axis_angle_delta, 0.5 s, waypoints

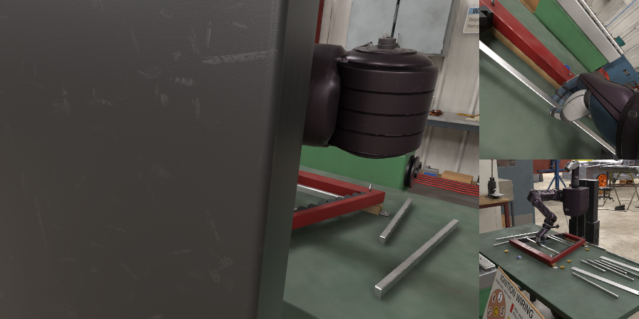R 552 46 51, 0 0 -100, 96 -27 0, 11, tips 13 28 104, 21 52 105, 5 52 106, -8 36 47, -18 35 43. Base. Camera -290 -157 335, 90 34 -27, 37 -93 7

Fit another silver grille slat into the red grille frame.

position: 0.0 0.0 1.0; rotation: -0.03 -0.08 -1.00 0.5; gripper: 1.4; thumb: 0.0 -0.2 0.0; index: 0.0 0.1 0.0; middle: 0.0 0.1 0.0; ring: 0.0 0.0 0.3; little: 0.1 -0.1 0.1
base: 0.0 0.0 0.0
